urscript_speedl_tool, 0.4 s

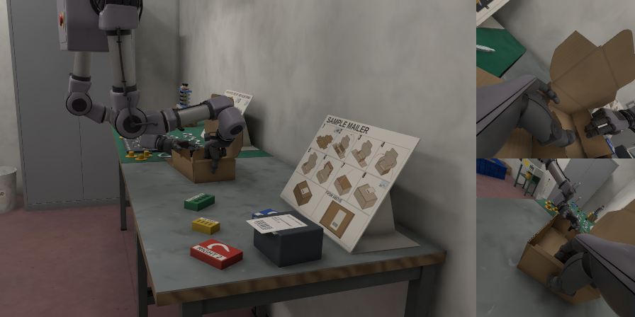R -82 371 1435, -4 99 10, -45 -11 88, 18, tips 16 33 124, 22 67 125, 5 66 124, -12 44 55, -28 40 51. L -185 352 1635, 47 10 -88, -87 -9 -48, 40, tips 23 -6 124, 23 -79 126, 5 -43 73, -11 -40 64, -27 -38 59. Base. Camera 420, 1 23 97, 100 -3 0

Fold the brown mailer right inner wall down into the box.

speedl(in_tool([0.001, -0.001, 0.016, 0.17, 0.01, -0.01]), a=5) # right
rq_move(246) # right
set_thumb([-0.004, -0.011, 0.005]) # right
set_index([0.003, 0.003, 0.002]) # right
set_middle([0.000, 0.006, 0.001]) # right
set_ring([0.000, 0.000, 0.000]) # right
set_little([0.000, 0.000, 0.000]) # right
speedl(in_tool([0.000, 0.000, 0.000, 0.00, 0.00, 0.00]), a=5) # left
rq_move(129) # left
set_thumb([0.000, 0.000, 0.000]) # left
set_index([0.000, 0.000, 0.000]) # left
set_middle([0.000, 0.000, 0.000]) # left
set_ring([0.000, 0.000, 0.000]) # left
set_little([0.000, 0.000, 0.000]) # left
set_base([0.000, 0.000, 0.000])
